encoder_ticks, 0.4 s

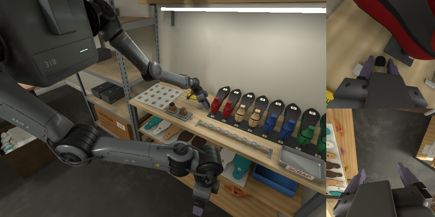R joints 31 -8 -14 56 1 -88 16, 584 -90 115, 0 0 -100, 0 -100 0, 94. L joints 31 12 74 42 -10 -51 -62, 516 616 23, 57 2 -82, 8 -100 2, 42. Torso joints 614. Base. Camera 577 -374 699, -32 75 -59, 93 36 -4
2400,1952,1891,2690,2054,1043,2225,94,2401,2189,2895,2523,1934,1468,1341,42,614,0,0,2048

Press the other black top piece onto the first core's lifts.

2400,1952,1891,2689,2054,1043,2225,94,2402,2193,2892,2513,1937,1475,1340,2,614,0,0,2048
